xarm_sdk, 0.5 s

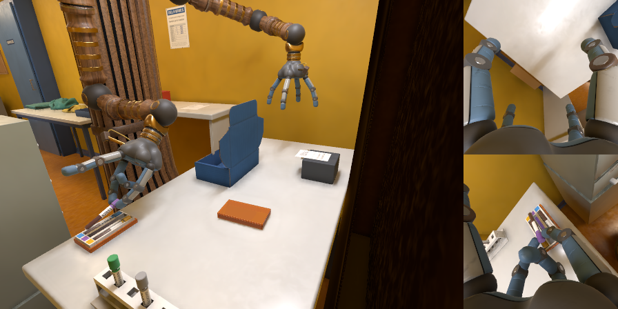R 413 -450 73, -1 -71 -70, 2 70 -71, 106, tips 0 -151 152, 16 0 181, 0 -26 114, -16 0 181. L 627 332 225, 0 0 -100, 0 -100 0, 195, tips 0 110 179, 110 0 179, 0 -110 179, -110 0 179. Base. Camera 968 -741 401, -50 79 -36, 85 52 -4
right.set_servo_cartesian([413.5, -450.1, 72.8, -134.7, 0.5, 178.7])
right.set_gripper_position(460)
right.move_thumb(0.0, -151.4, 151.9)
right.move_index(15.7, -0.2, 181.1)
right.move_middle(0.0, -26.1, 113.7)
right.move_ring(-16.0, -0.2, 181.2)
left.set_servo_cartesian([627.2, 332.3, 224.9, 179.9, 0.1, 0.0])
left.set_gripper_position(850)
left.move_thumb(0.0, 109.8, 178.8)
left.move_index(109.9, 0.0, 178.8)
left.move_middle(0.0, -109.9, 178.8)
left.move_ring(-109.9, 0.0, 178.8)
base.move(0.0, 0.0, 0.0)

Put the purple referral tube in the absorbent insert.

right.set_servo_cartesian([412.8, -449.3, 67.6, -134.7, 0.0, 179.1])
right.move_thumb(0.0, -151.7, 151.5)
right.move_index(8.5, 0.2, 178.4)
right.move_middle(0.0, -25.6, 114.0)
right.move_ring(-8.4, 0.3, 178.5)
left.set_servo_cartesian([626.9, 332.4, 225.0, 179.9, 0.1, 0.0])
base.move(-0.1, -0.1, 0.0)
